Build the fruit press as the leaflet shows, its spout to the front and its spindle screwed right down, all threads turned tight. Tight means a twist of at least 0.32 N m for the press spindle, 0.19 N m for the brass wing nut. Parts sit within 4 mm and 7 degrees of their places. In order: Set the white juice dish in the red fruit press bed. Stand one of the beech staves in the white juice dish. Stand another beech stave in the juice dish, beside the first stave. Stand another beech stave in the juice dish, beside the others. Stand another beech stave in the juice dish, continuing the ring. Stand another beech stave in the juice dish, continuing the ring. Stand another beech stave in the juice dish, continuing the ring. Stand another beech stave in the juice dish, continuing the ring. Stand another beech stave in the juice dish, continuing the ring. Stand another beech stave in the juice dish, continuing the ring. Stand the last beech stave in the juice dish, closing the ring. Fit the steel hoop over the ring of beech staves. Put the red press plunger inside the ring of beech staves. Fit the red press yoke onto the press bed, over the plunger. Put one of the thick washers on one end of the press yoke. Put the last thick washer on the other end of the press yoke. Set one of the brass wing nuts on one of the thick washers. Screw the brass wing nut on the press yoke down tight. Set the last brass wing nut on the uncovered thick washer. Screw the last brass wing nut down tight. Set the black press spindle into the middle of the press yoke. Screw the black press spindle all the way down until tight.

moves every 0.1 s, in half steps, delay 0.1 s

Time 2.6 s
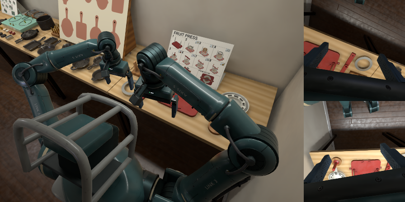C550 R493622340500600500408500539110e543589288 L451638388501600499408501539110e380597369

hold
B502502498
B507505492
B515511483
B524516474
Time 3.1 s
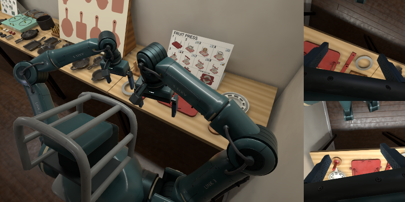C550 R493622341500600500409500541110e542589289 L453637391501600499409501541110e381597373

B531521466
B538525459
B543529453
B547532449
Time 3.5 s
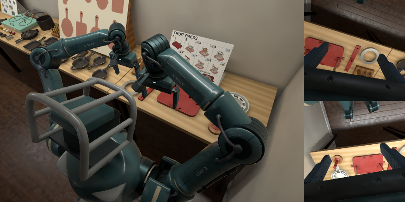C550 R497622354500600500414500551110e539589296 L462637408500600499414501551110e389597398

B549533446
B551534444
B552534443
B552534443
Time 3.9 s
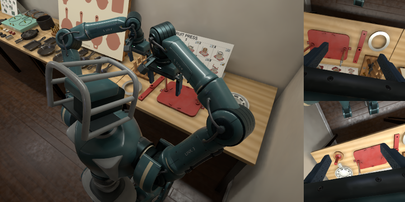C550 R503622370500600500423500564110e535589306 L478638429500600499423501564110e404597431

B551533445
B547531448
B541528455
B536525460
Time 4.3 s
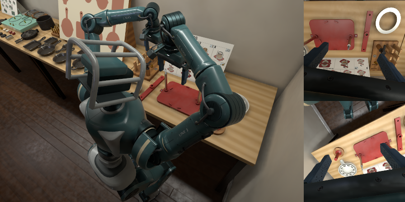C550 R512622384500600499434500575110e534589315 L496638446500600499434501575110e423597459

B530521467
B524516474
B516511482
B508505491
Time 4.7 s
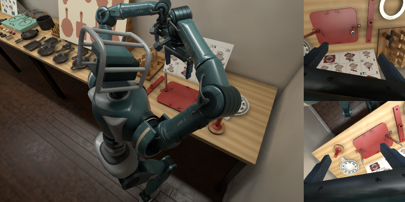C550 R517622391500600499441500581110e533589321 L507638454500600499441501580110e434597473

hold
hold
hold
hold
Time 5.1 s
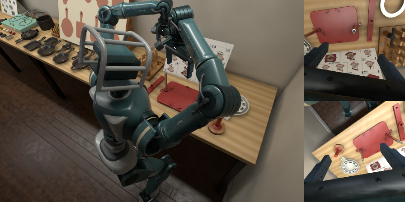C550 R517622391500600499441500581110e533589321 L506638454500600499441501580110e435597474

L489494506
L474492510
L446504521
L421522533
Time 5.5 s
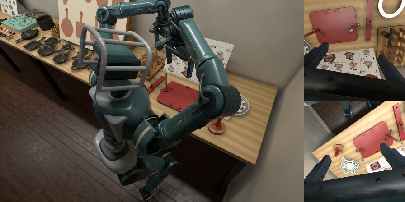C550 R517622391500600500441500581110e533589321 L499638457500600499441501580110e430598476

L404534540e406536536
L399536541e401546531
L398536539e403558529
L399536541e413576533
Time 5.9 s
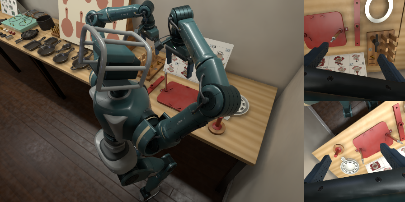C550 R517622391500600499441500581110e534589321 L480644464501600499441501581110e409608483

L406532540502500502500e423584531
L417530534
L443530522
L469526513
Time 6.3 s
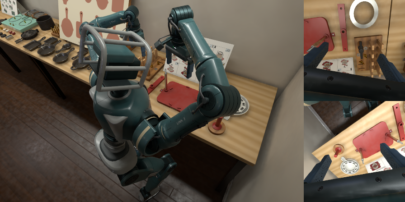C550 R517622391500600499441500581110e533589321 L463651471501600500441501581110e395624488

L487518506
hold
hold
hold
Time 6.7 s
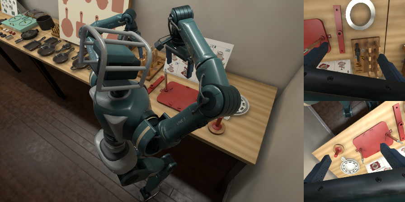C550 R517622391500600499441500581110e533589321 L462653472500600500441500581110e394627488

R511502504500502500500
R525508509500504500495
R546532516500508500500
R565560522500512500494e530520503
R579578524500516500500e536526504
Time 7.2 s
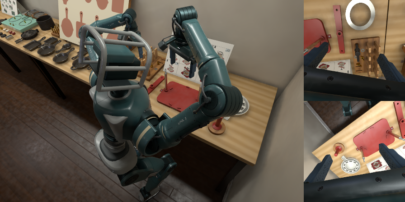C550 R524626393500600499444501583101e538592322 L461653472500600500441500580110e394626488

R581582525500516500496e537530507
R581584527502516500500e539532511
R583584527502516500496e536532513
R583582525500516498500e534532516
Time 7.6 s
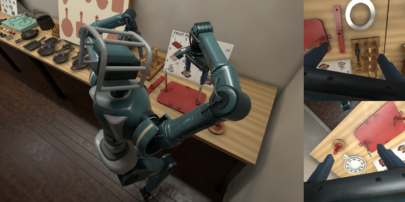C550 R543646399499600499456500590092e546598324 L462653472500600500441500580110e394626488

R583584525500516498496e533534520
R583584527502516500500e532534524
R583584527502516500496
R585584525500516498500
